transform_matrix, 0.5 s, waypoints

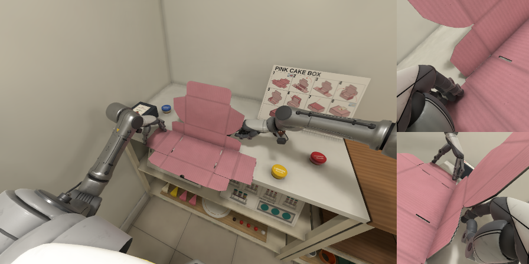R 668 57 904, 1 25 -97, 8 97 25, 0, tips 27 86 102, 31 118 131, 6 43 71, -11 40 63. L 548 468 876, 3 0 -100, -98 21 -3, 104, tips 9 11 133, 25 -113 135, 6 -113 135, -11 -113 131. Base. Head 25 43. Camera 127 33 1432, 66 30 -69, 42 -91 0
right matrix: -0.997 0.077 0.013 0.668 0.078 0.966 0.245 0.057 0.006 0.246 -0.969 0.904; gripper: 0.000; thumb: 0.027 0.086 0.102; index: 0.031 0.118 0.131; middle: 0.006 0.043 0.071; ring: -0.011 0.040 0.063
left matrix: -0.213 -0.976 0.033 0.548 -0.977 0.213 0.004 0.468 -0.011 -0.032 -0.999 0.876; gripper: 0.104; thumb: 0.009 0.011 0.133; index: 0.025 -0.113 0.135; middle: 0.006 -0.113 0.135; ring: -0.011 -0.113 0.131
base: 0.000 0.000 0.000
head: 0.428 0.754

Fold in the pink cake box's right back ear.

right matrix: -0.991 0.133 0.031 0.666 0.136 0.957 0.257 0.005 0.005 0.259 -0.966 0.856; thumb: 0.028 0.087 0.101; index: 0.031 0.119 0.131; middle: 0.006 0.043 0.070
left matrix: -0.206 -0.978 0.019 0.549 -0.979 0.206 -0.005 0.468 0.001 -0.019 -1.000 0.863; gripper: 0.092; thumb: 0.010 0.005 0.133; index: 0.025 -0.112 0.135; middle: 0.003 -0.112 0.136
head: 0.426 0.755
